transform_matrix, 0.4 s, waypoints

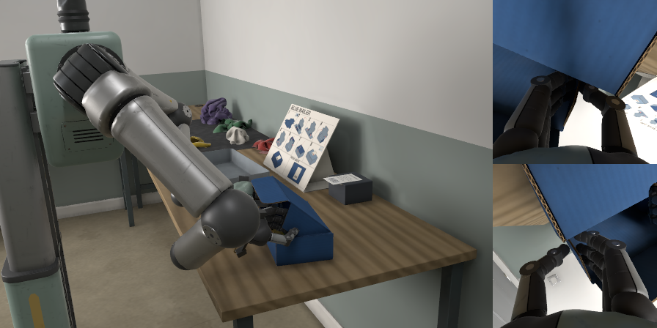R 505 -119 924, 96 20 -22, -11 93 36, 9, tips 0 -17 144, 23 8 144, 0 9 145, -23 14 147. L 561 81 925, 95 -22 -22, 13 93 -35, 0, tips 0 11 143, 23 1 143, 0 -4 145, -23 -8 147. Base. Camera 58 -1114 1425, 31 91 -29, 94 -33 -5
right matrix: -0.275 -0.106 0.956 0.505 0.322 0.926 0.195 -0.119 -0.906 0.361 -0.221 0.924; gripper: 0.009; thumb: 0.000 -0.017 0.144; index: 0.023 0.008 0.144; middle: 0.000 0.009 0.145; ring: -0.023 0.014 0.147
left matrix: -0.275 0.132 0.952 0.561 -0.305 0.928 -0.216 0.081 -0.912 -0.350 -0.215 0.925; gripper: 0.000; thumb: 0.000 0.011 0.143; index: 0.023 0.001 0.143; middle: 0.000 -0.004 0.145; ring: -0.023 -0.008 0.147
base: 0.000 0.000 0.000

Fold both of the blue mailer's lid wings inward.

right matrix: -0.428 -0.308 0.850 0.472 0.078 0.924 0.374 -0.156 -0.901 0.226 -0.372 0.946; gripper: 0.052; thumb: 0.000 -0.038 0.145; index: 0.023 0.033 0.146; middle: 0.000 0.035 0.146; ring: -0.023 0.040 0.145
left matrix: -0.284 0.129 0.950 0.562 -0.307 0.926 -0.217 0.082 -0.908 -0.354 -0.224 0.924; thumb: 0.000 -0.009 0.133; index: 0.023 0.011 0.138; middle: 0.000 0.010 0.138; ring: -0.023 0.007 0.138
